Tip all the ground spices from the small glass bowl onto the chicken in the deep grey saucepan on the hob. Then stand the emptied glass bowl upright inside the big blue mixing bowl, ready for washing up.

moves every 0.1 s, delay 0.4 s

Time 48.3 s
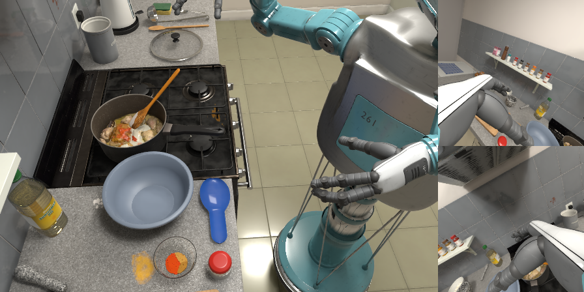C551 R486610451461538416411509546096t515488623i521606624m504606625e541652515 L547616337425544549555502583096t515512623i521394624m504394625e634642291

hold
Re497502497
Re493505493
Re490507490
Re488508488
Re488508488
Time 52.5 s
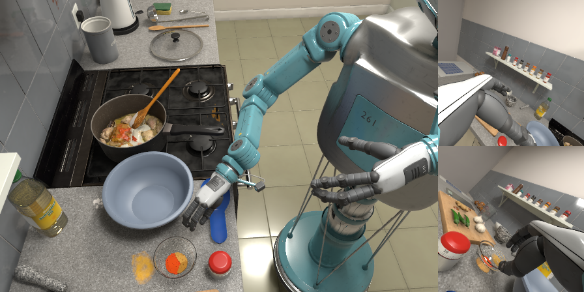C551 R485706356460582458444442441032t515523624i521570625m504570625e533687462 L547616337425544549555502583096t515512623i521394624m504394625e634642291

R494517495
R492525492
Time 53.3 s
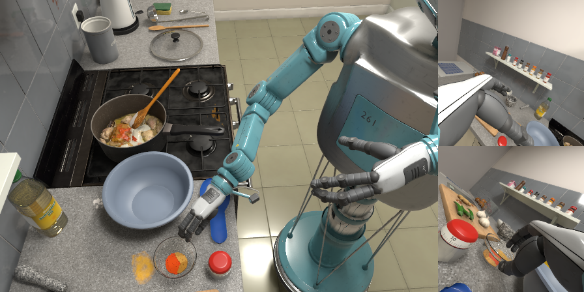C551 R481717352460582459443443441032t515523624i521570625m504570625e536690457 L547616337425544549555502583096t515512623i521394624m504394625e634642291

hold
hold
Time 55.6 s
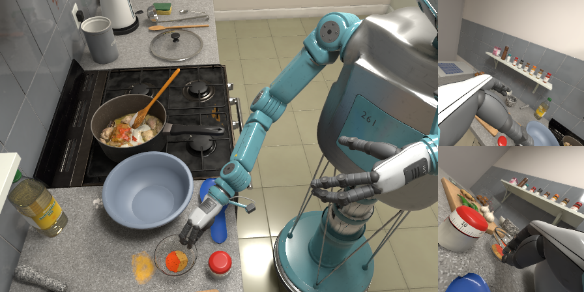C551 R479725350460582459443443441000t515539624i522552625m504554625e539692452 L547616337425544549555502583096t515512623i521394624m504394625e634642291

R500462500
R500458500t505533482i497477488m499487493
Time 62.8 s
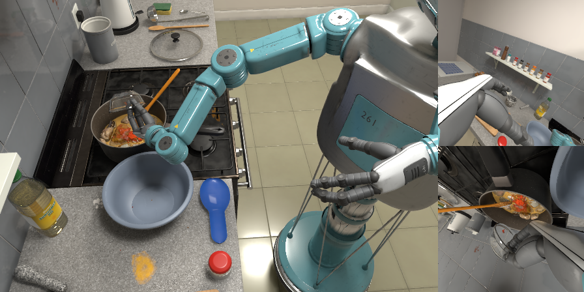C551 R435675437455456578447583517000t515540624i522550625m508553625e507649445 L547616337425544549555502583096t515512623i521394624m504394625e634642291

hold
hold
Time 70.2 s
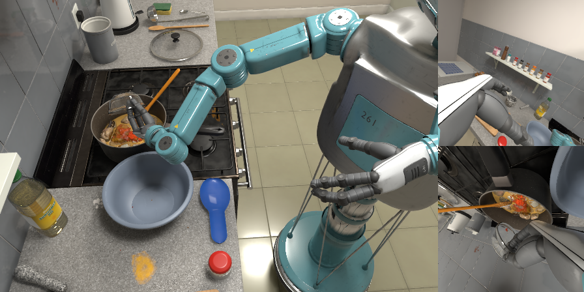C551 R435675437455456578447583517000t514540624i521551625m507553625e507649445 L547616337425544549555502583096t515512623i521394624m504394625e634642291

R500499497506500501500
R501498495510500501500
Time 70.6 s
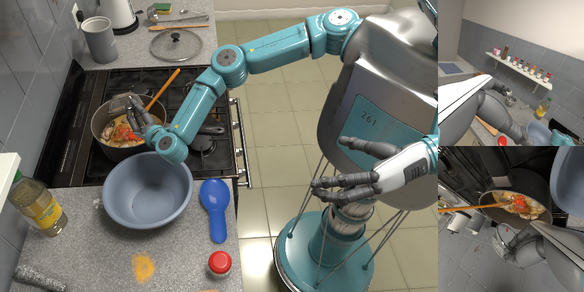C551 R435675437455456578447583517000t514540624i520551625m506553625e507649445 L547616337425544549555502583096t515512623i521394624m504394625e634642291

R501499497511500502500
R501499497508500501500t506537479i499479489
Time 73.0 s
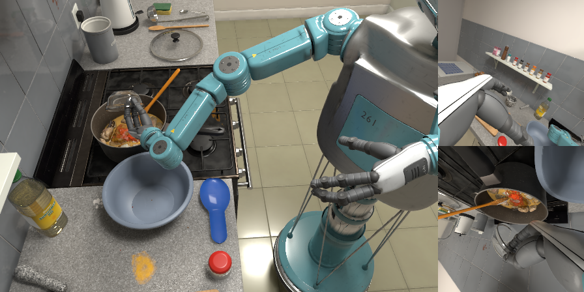C551 R437672435469458585437576515000t514540624i520551625m506553625e508648438 L547616337425544549555502583096t515512623i521394624m504394625e634642291

R506498487482504507500
R507497485482504506500
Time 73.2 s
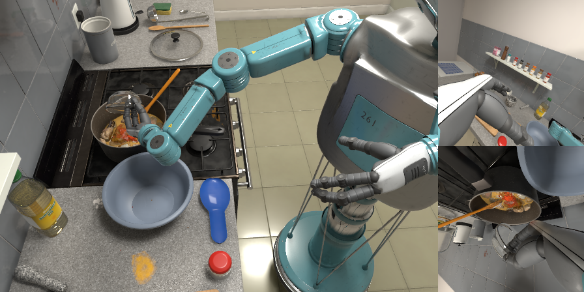C551 R437672434473469591434575507000t514540624i520551625m506553625e508646438 L547616337425544549555502583096t515512623i521394624m504394625e634642291

R507497485482504506500t507537478m499486492
R508498484482504506500
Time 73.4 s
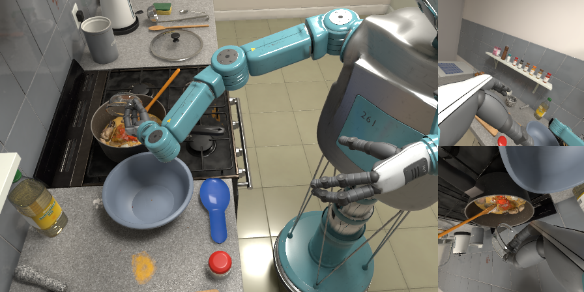C551 R438671432477480595431572499000t514540624i520551625m506553625e507645439 L547616337425544549555502583096t515512623i521394624m504394625e634642291

R509499483482504506500
R509499481482504506500
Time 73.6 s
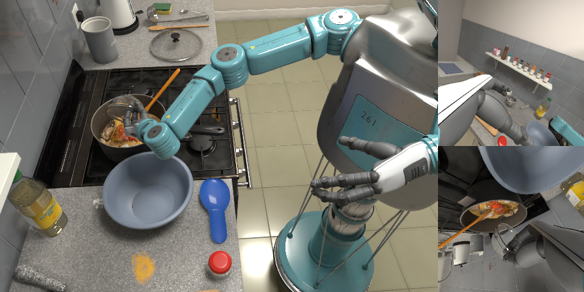C551 R440672430481492598427568491000t514540624i520551625m506553625e507644439 L547616337425544549555502583096t515512623i521394624m504394625e634642291

R509499481482504506500
R509499481482504506500
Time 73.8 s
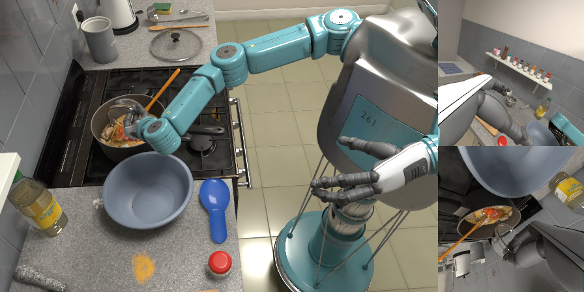C551 R441671426484505599424563484000t514540624i520551625m506553625e507643439 L547616337425544549555502583096t515512623i521394624m504394625e634642291

R509500481482504506500
R509500480482505506500
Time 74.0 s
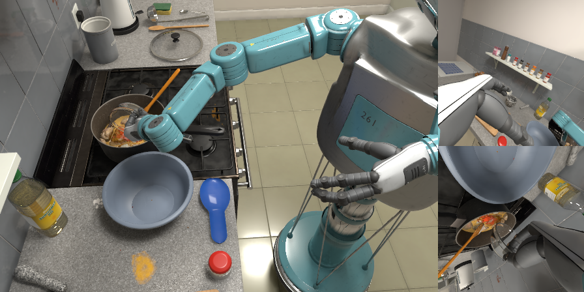C551 R443672423486518597421557478000t514541624i520551625m508553625e506642440 L547616337425544549555502583096t515512623i521394624m504394625e634642291

R509501480482505506500
R510501480482504506500
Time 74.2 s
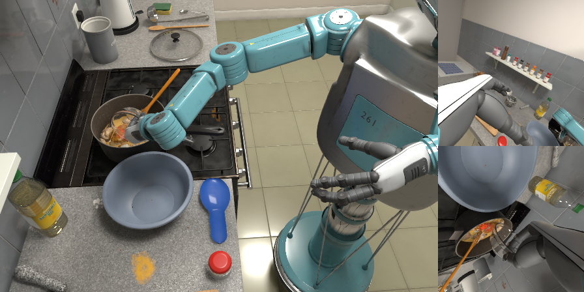C551 R446672418488530595418551473000t514541624i520551625m508553625e506642440 L547616337425544549555502583096t515512623i521394624m504394625e634642291

R509502482482504507500
R509503482482504507500e500505508
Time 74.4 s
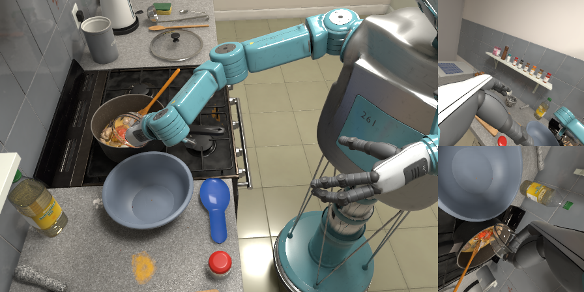C551 R447672414489542590415543469000t514541624i520551625m508553625e506643441 L547616337425544549555502583096t515512623i521394624m504394625e634642291

R509505483482504506500
R508507483482504506500t507537478m497484491
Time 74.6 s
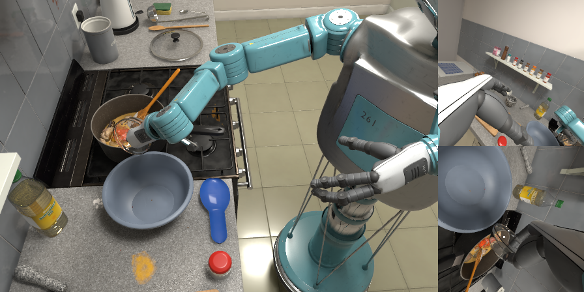C551 R450673409490553584412535467000t514541624i520551625m508554625e506643441 L547616337425544549555502583096t515512623i521394624m504394625e634642291

R508509485482504506500
R507510486482504506500
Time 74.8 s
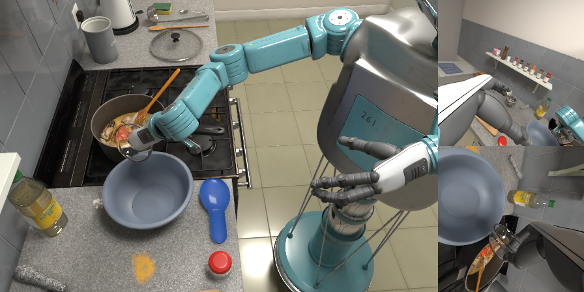C551 R451674406490561578411529466000t514541623i520551625m508554625e506645442 L547616337425544549555502583096t515512623i521394624m504394625e634642291

R507512488482504506500
R506515489482504506500
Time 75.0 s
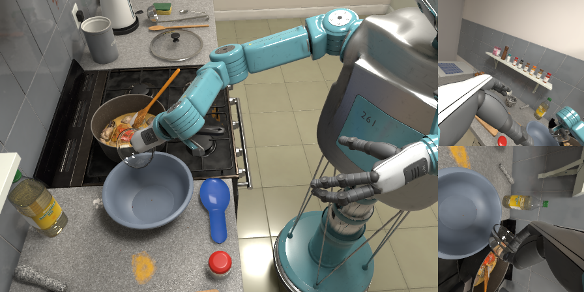C551 R453675401489573567408518465000t514541623i520551625m508554625e506646444 L547616337425544549555502583096t515512623i521394624m504394625e634642291

R505517491482504506500
R505519493482504506500
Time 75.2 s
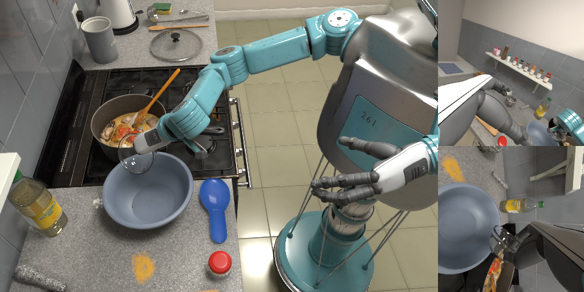C551 R455678397487581557406509466000t514541623i520552625m505554625e507649446 L547616337425544549555502583096t515512623i521394624m504394625e634642291

R504521496482504507500
R503523498482504507500
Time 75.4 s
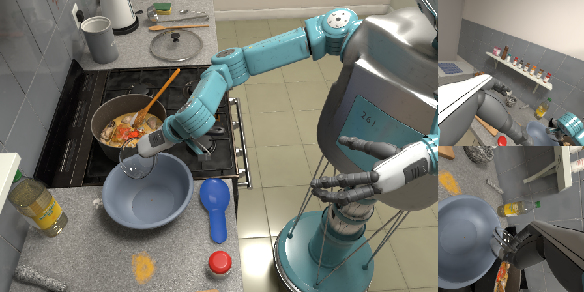C551 R456680394485587546405501469000t513541623i520552625m504553625e508652448 L547616337425544549555502583096t515512623i521394624m504394625e634642291

R502525500482504506500
R502529501483503506500
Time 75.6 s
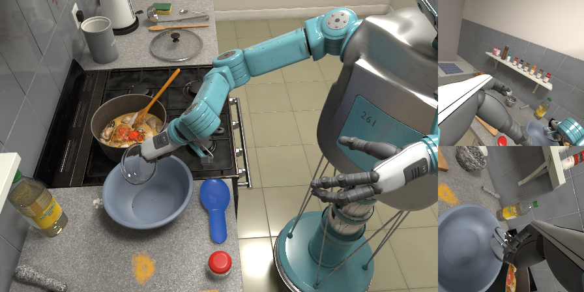C551 R457684392483592535404493472000t513541623i520552625m504553625e509656451 L547616337425544549555502583096t515512623i521394624m504394625e634642291

R501534501484503505500e512516519
R501540500490502503500e511515511
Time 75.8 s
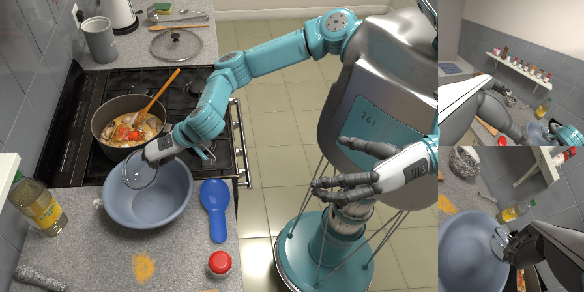C551 R458689390479595523404485476000t513541623i520552625m504553625e510660455 L547616337425544549555502583096t515512623i521394624m504394625e634642291

R500543500e510514502
R500538500e508513498
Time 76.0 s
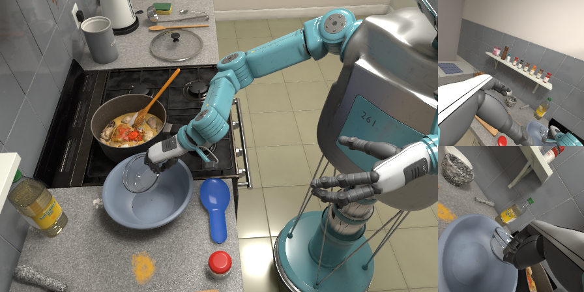C551 R458694390475596511404477482000t513541623i520552625m504553625e513664460 L547616337425544549555502583096t515512623i521394624m504394625e634642291

R500529500e506509497
R501521500
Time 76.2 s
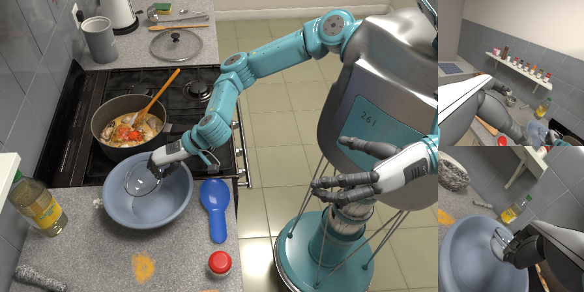C551 R459699389472596502405473486000t514541623i520552625m504553625e515668464 L547616337425544549555502583096t515512623i521394624m504394625e634642291

R501515500
R500512500
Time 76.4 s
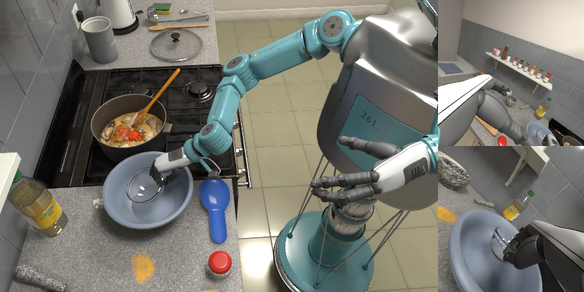C551 R459710389471596497405471489000t514541623i520552625m504553625e517671464 L547616337425544549555502583096t515512623i521394624m504394625e634642291

R500511501
R500507500
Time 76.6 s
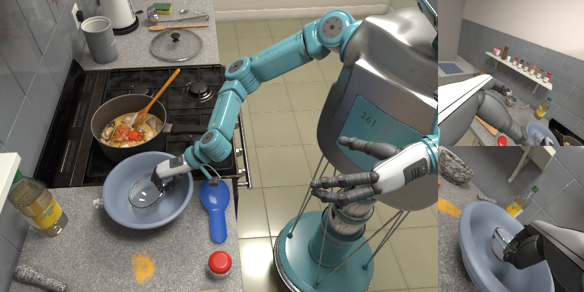C551 R458716389471596497405471489000t514541623i520552625m504553625e519673464 L547616337425544549555502583096t515512623i521394624m504394625e634642291

hold
hold
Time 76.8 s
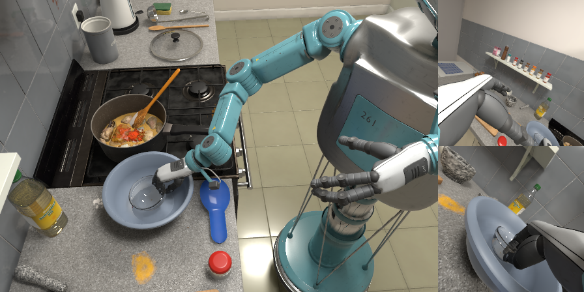C551 R459720389471596497405471488000t514541623i520552625m504552625e520674463 L547616337425544549555502583096t515512623i521394624m504394625e634642291

hold
hold
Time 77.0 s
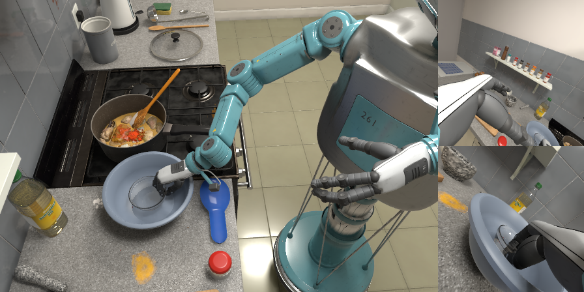C551 R459723389471596497405471488000t514541624i520552625m504552624e520675463 L547616337425544549555502583096t515512623i521394624m504394625e634642291

hold
hold
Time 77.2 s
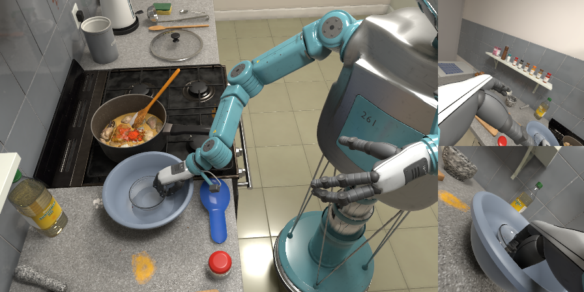C551 R459723389471596497405470488000t515541624i520552625m504552624e520675463 L548616337425544549555502583096t515512623i521394624m504394625e634642291

Rt503522490i500487494m501492496
Rt500502500i500499500m500499500
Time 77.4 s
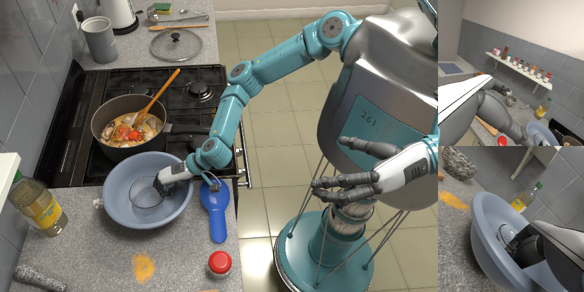C551 R459723389471596497405470488000t515541624i520552625m504552624e520675463 L548616337425544549555502583096t515512623i521394624m504394625e634642291

Rt500499500i500501500m500501500
Rt500499500i499502500m500502500
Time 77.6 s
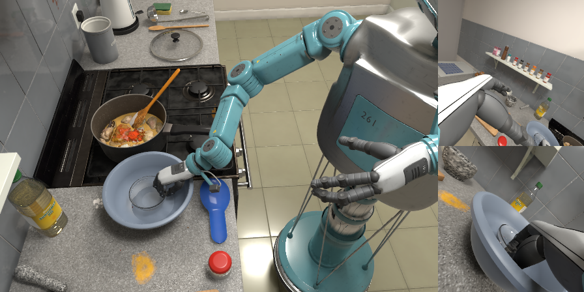C551 R459723389471596497405470488000t515541624i520552625m504552624e520675463 L548616337425544549555502583096t515512623i521394624m504394625e634642291

Rt500499499i499502500m500503500
Rt500499499i499503500m500503500
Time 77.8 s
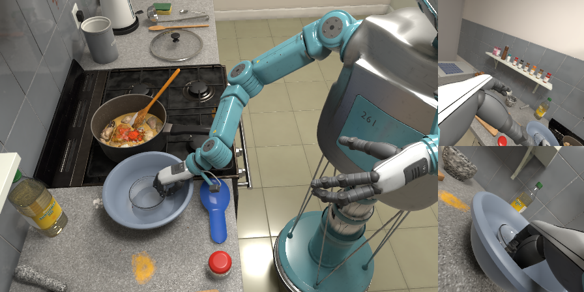C551 R459723389471596497405470488000t515540624i520552625m504552624e520675463 L547616337425544549555502583096t515512623i521394624m504394625e634642291

Rt500493500i500509500m500508501
Rt500487500i501514500m500513500
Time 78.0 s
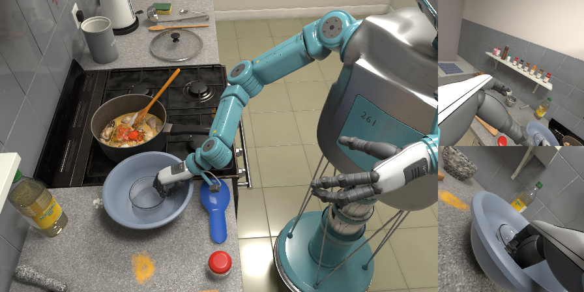C551 R459723389471596497405471488000t515538625i521553626m504552625e520675463 L547616337425544549555502583096t515512623i521394624m504394625e634642291

Rt500489500m500512500
Rt500493500m500508500
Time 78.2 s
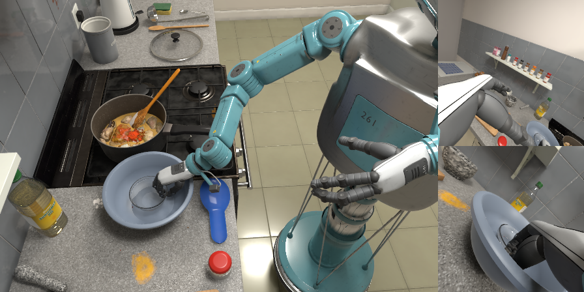C551 R459723389471596497405471488002t515537624i520554625m504554624e520675463 L547616337425544549555502583096t515512623i521394624m504394625e634642291

hold
hold
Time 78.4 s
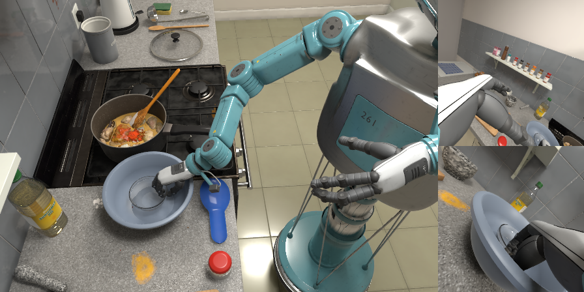C551 R459723389471596497405471488006t515536624i520557625m504557625e520675463 L547616337425544549555502583096t515512623i521394624m504394625e634642291

R501495501500500501500
R503486501499500503500
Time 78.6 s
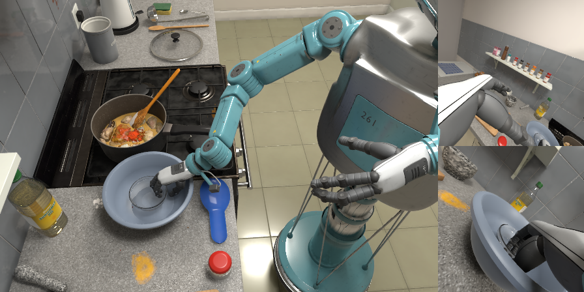C551 R459723389471596497405471488024t515527624i520566625m504566625e520675463 L547616337425544549555502583096t515512623i521394624m504394625e634642291

R507475501499500505500
R510464501499500507500
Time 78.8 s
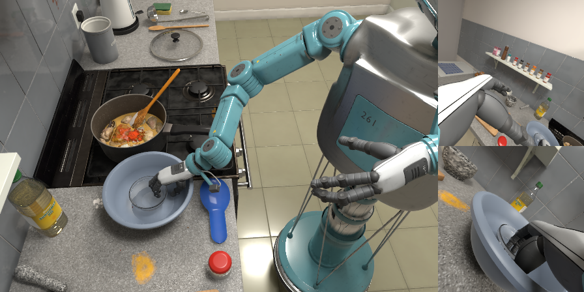C551 R459723389471596497405471488029t515525624i521569625m504568625e520675463 L547616337425544549555502583096t515512623i521394624m504394625e634642291

R513458501499500509500
R515456502499501509500e495491509
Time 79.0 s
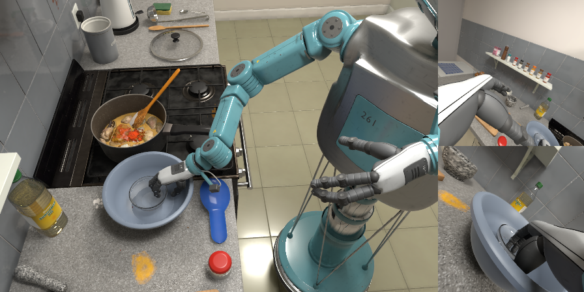C551 R459723389470595497405470488029t515525624i521569625m504569625e520675463 L547616337425544549555502583096t515512623i521394624m504394625e634642291

R517459502499501509500
R517463502499500508500
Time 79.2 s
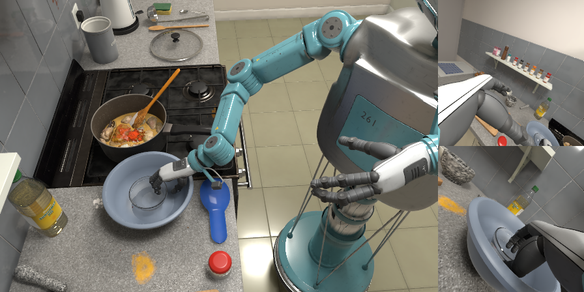C551 R460718389467594496406467489029t515525624i521569625m504569625e520674465 L547616337425544549555502583096t515512623i521394624m504394625e634642291

R516470502499500507500
R512477502500500505500
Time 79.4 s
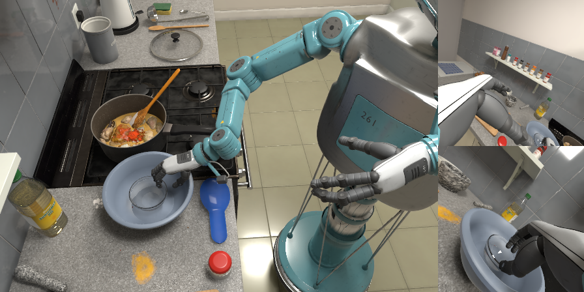C551 R462708390461592495409461489029t515525624i521569625m504569625e520673467 L547616337425544549555502583096t515512623i521394624m504394625e634642291

R508485501500500503500
R504493500
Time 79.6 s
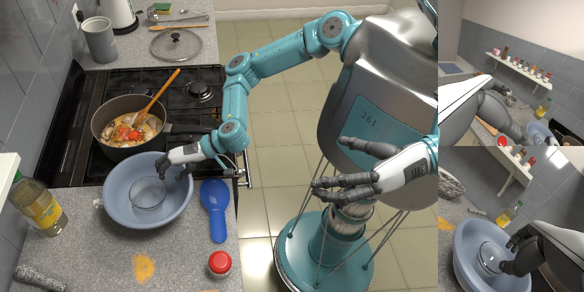C551 R466699390455589495412454490029t515525624i521569625m504569625e518671469 L547616337425544549555502583096t515512623i521394624m504394625e634642291

hold
hold
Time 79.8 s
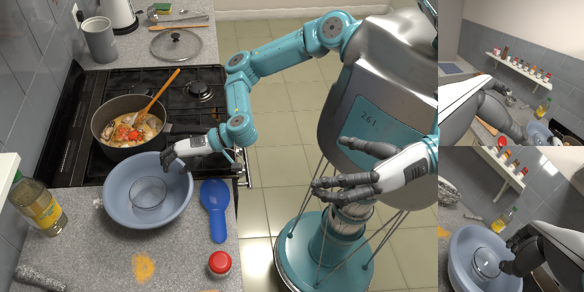C551 R469692391450586494414450490029t515525624i521569625m504569625e518670470 L547616337425544549555502583096t515512623i521394624m504394625e634642291

hold
hold
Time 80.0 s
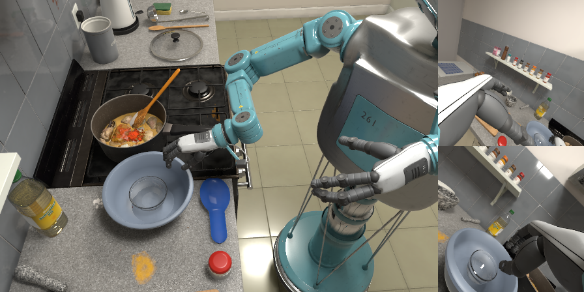C551 R471689391448585494415448490029t515525624i521569625m504569625e518670470 L547616337425544549555502583096t515512623i521394624m504394625e634642291

hold
hold
